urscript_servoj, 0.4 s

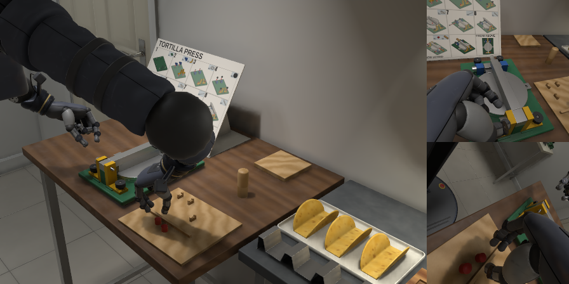R joints 41 65 -86 107 100 -40 -98, 326 -215 55, 19 8 -98, -42 91 0, 25, tips 15 27 124, 24 67 126, 6 67 125, -10 40 66, -21 39 60. L joints -18 42 -39 131 -2 -37 81, 312 60 133, 4 -68 -74, -100 -7 0, 9, tips 16 -29 124, 15 -64 125, 7 -43 72, -10 -41 65, -22 -40 58. Torso joints 920. Base. Camera -185 -988 699, 59 66 -46, 75 -66 0
servoj([0.7093, 1.1282, -1.5085, 1.8699, 1.7372, -0.6984, -1.7033]) # right
rq_move(187) # right
set_thumb([0.015, 0.027, 0.124]) # right
set_index([0.024, 0.067, 0.126]) # right
set_middle([0.006, 0.067, 0.125]) # right
set_ring([-0.010, 0.040, 0.066]) # right
set_little([-0.021, 0.039, 0.060]) # right
servoj([-0.3192, 0.7354, -0.6848, 2.2835, -0.0428, -0.6453, 1.4209]) # left
rq_move(230) # left
set_thumb([0.016, -0.029, 0.124]) # left
set_index([0.015, -0.064, 0.125]) # left
set_middle([0.007, -0.043, 0.072]) # left
set_ring([-0.010, -0.041, 0.065]) # left
set_little([-0.022, -0.040, 0.058]) # left
set_torso([0.920])
set_base([0.000, 0.000, 0.0000])

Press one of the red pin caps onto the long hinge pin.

servoj([0.7074, 1.1286, -1.5070, 1.8670, 1.7426, -0.6957, -1.7074]) # right
rq_move(185) # right
set_thumb([0.015, 0.026, 0.124]) # right
servoj([-0.3746, 0.7471, -0.6628, 1.9301, 0.0767, 0.0979, 1.5416]) # left
rq_move(229) # left
set_thumb([0.016, -0.030, 0.124]) # left
set_index([0.016, -0.064, 0.125]) # left
set_middle([0.007, -0.043, 0.074]) # left
set_ring([-0.010, -0.040, 0.066]) # left
set_little([-0.021, -0.040, 0.059]) # left
set_base([0.000, 0.000, -0.0003])
